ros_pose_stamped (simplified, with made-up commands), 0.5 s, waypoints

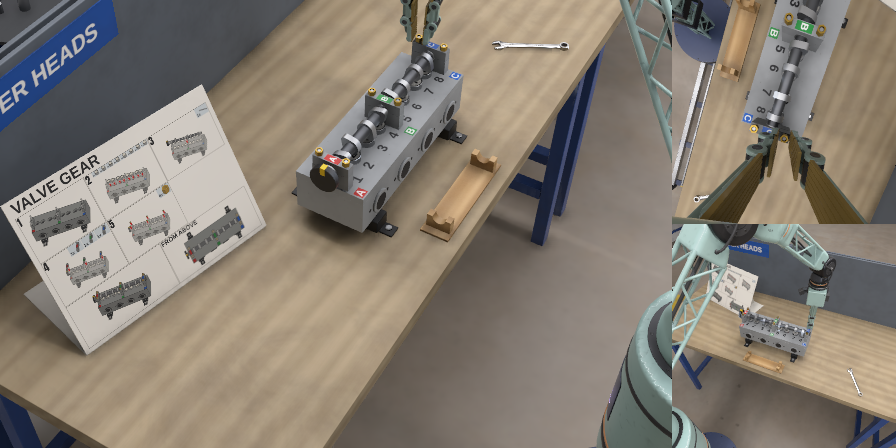R 763 -390 203, 0 0 -100, 98 18 0, 20. Camera 59 1106 1438, 35 -58 -74, -86 -51 0
pose: {position: {x: 0.7626, y: -0.3902, z: 0.2033}, orientation: {x: -0.639, y: -0.769, z: 0.001, w: 0.000}}
gripper: {position: 0.0197}

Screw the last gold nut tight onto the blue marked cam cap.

pose: {position: {x: 0.7629, y: -0.3900, z: 0.2033}, orientation: {x: -0.512, y: -0.859, z: 0.001, w: 0.000}}
gripper: {position: 0.0000}
